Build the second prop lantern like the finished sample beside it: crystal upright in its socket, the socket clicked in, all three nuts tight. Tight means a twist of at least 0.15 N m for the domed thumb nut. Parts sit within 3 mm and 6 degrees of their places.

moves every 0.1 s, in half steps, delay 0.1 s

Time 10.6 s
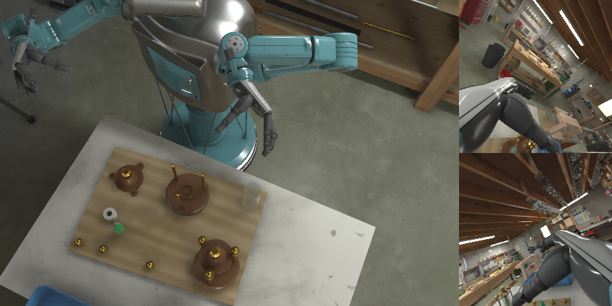C565 R383768423585516450459461418096t515488623i521606624m504606625e348832507 L509745368463515408409477533096t515512623i521394624m504394625e570751432

hold
R500492502 L502494502e501490510
R502476504e501472510 L502478504e501470524
R502460504e501454514 L502462506e502448530
R502456502e505448514 L502456504e500438528
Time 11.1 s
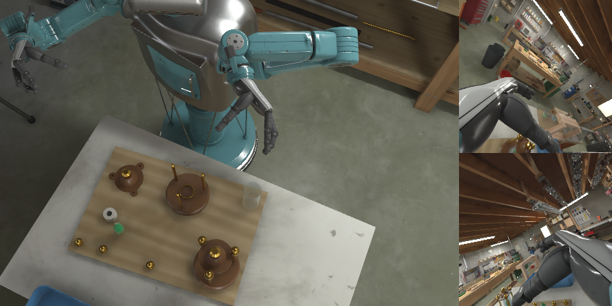C565 R384764423585516450459461418096t515488623i521606624m504606625e348829508 L509741369463515408409477533096t515512623i521394624m504394625e570748435

R500464498e507456512 L500462498500500500500e497442524
R498482496e504472508 L498478494e495458516
R496496496 L496494494e496480508
R498502496
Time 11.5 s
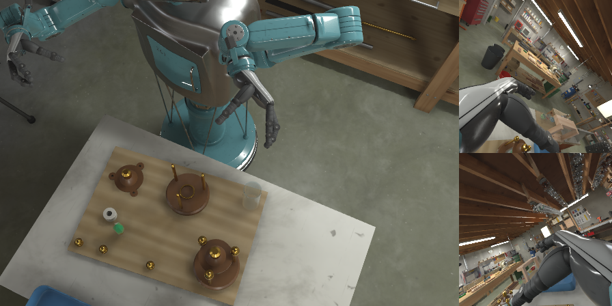C565 R383758423585516450459461418096t515488623i521606624m504606625e349820510 L509735368463515408409477533096t515512623i521394624m504394625e570736440

R500500498
hold
hold
B500500502
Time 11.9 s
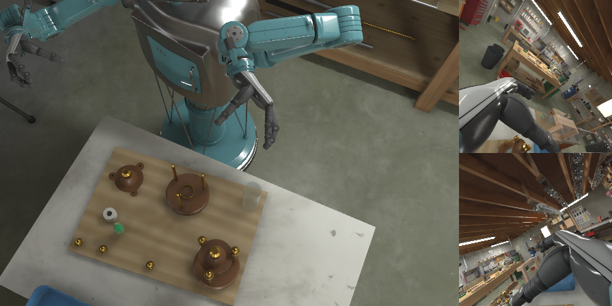C565 R383758423585516450459461418096t515488623i521606624m504606625e349820510 L509735368463515408409477533096t515512623i521394624m504394625e570736440

B500500509
B500501521
B500502533
B500503543
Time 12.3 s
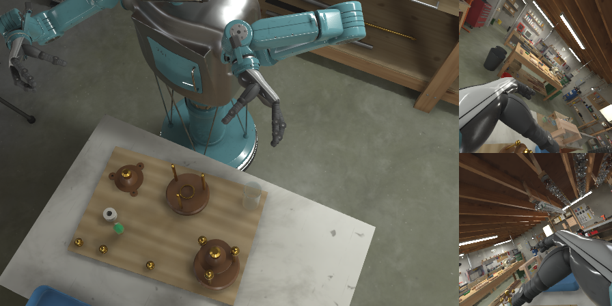C565 R387758419587516454463461416096t515488623i521606624m504606625e349820506 L515735370467515407407477529096t515512623i521394624m504394625e572736443

B501503552
B501503560
B501503567
B500504572
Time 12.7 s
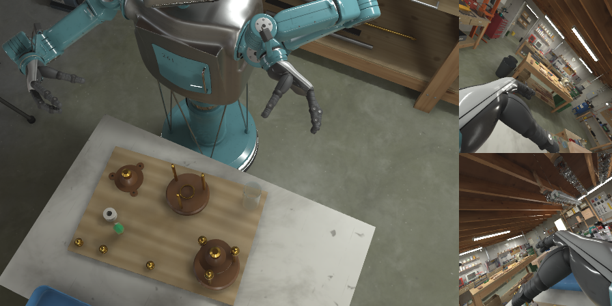C565 R407758402595516472480461410096t515488623i521606624m504606625e354820478 L542735379485515402403477511096t515512623i521394624m504394625e584736463

B500504575
B500504576
B501504576
B501504575
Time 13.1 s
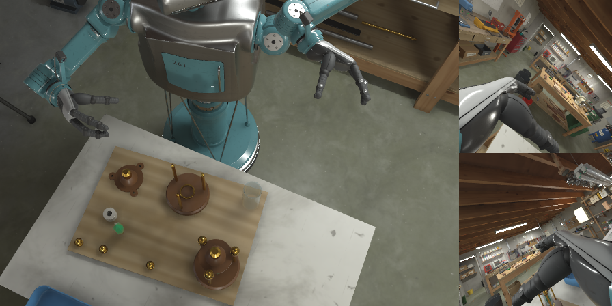C565 R431758389598516492499461408096t515488623i521606624m504606625e362820457 L568735394506515401403477491096t515512623i521394624m504394625e591736481

B500503571
B500503565
B500503558
B501503550
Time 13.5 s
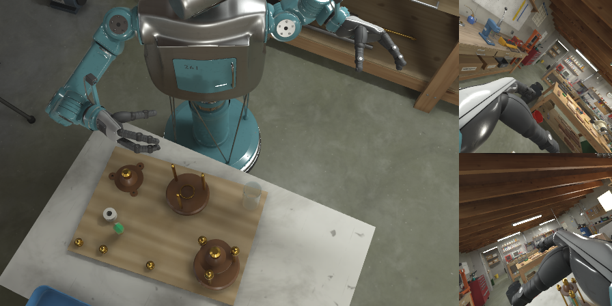C565 R458758381598516513518461410096t515488623i521606624m504606625e376820432 L591735415526515405407477471096t515512623i521394624m504394625e595736506

B501502540
B500501529
B500501518
B500501508
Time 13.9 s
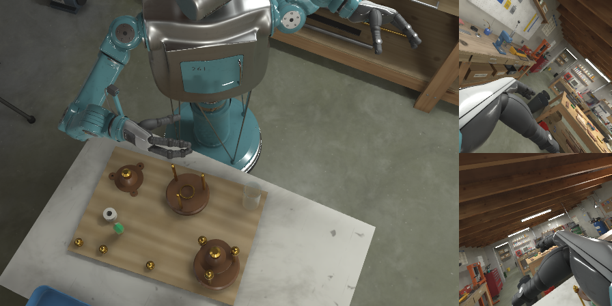C565 R474758379596516524528461413096t515488623i521606624m504606625e389820418 L602735428537515408411477460096t515512623i521394624m504394625e595736522

hold
hold
hold
hold
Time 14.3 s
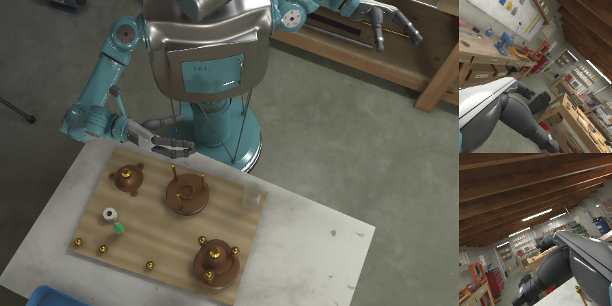C565 R474758379596516524528461413096t515488623i521606624m504606625e389820418 L602735428538515409411477460096t515512623i521394624m504394625e595736522

hold
E498499
E482493
E454480
E420466
E391454
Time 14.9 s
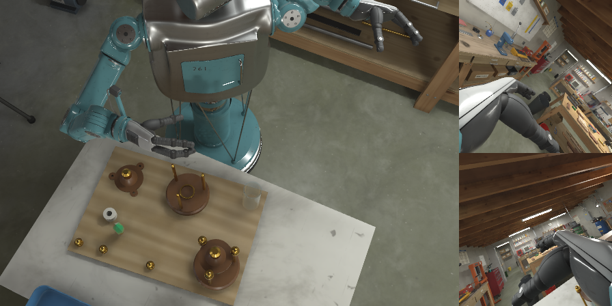C565 R474758379596516524528461413096t515488623i521606624m504606625e389820418 L602735428538515409411477460096t515512623i521394624m504394625e595736522

E376448
E377448
E395455
E426469
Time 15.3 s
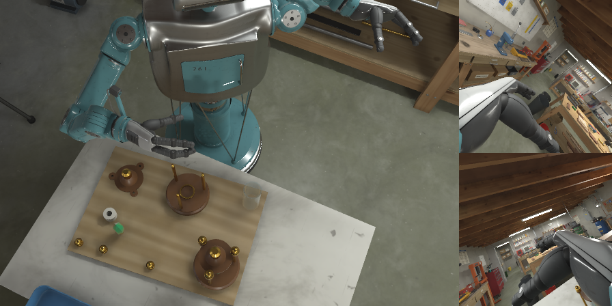C565 R474758379596516524528461413096t515488623i521606624m504606625e389820418 L602735428538515409411477460096t515512623i521394624m504394625e595736522

hold
hold
hold
hold
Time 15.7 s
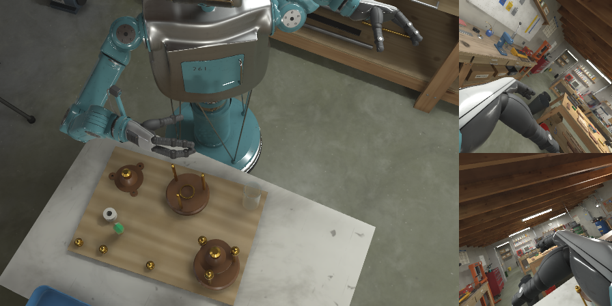C565 R474758379596516524528461413096t515488623i521606624m504606625e389820418 L602735428538515409411477460096t515512623i521394624m504394625e595736522

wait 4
Ri501500500
Ri502500500m501500500
Rm502500500
Rm502500500
Ri501500500
hold
hold
hold
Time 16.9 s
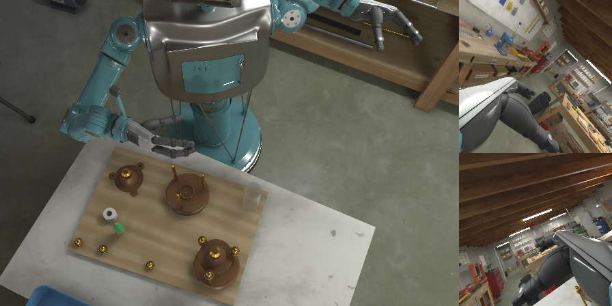C565 R474758379596516524528461413096t515488623i524605624m506606625e389820418 L602735428538515409411477460096t515512623i521394624m504394625e595736522

R485510496499504508500t500505501i500492501m500494500
R469524491496510517500t500510501i500486501m500489500
R454538487494514523500t500512501i500486500m500488500
R448548484495516529500t500513500i500489500m500488500
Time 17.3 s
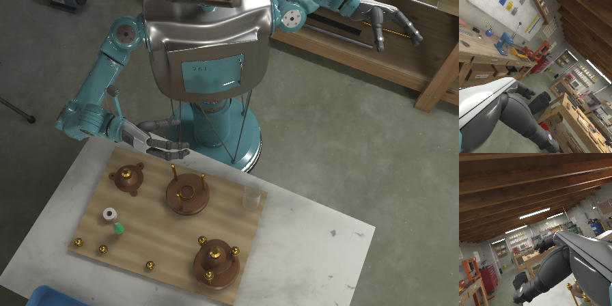C565 R470762378595524519527461412086t515495624i524594626m506598625e386819419 L602735428538515409411477460096t515512623i521394624m504394625e595736522

R448552482495518531500t500511500i500495500m500489500
R448556484497518530500t500505500i500496500m500495500
R448556484498518532500t500501500i500499500m500499500
R450556483500518532500t500507500i500496500m500498500
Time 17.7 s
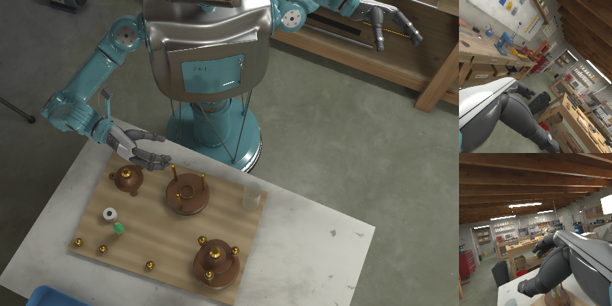C565 R458774374589545506524464410065t515506624i524586625m506587625e375816427 L602735428538515409411477460096t515512623i521394624m504394625e595736522

R450556483500518532500t500502500i500499500
R452558483500518532500t500506500i500497500m500497500
R452558483502518532500t500499500i500501500m500499500
R452558483504518532500
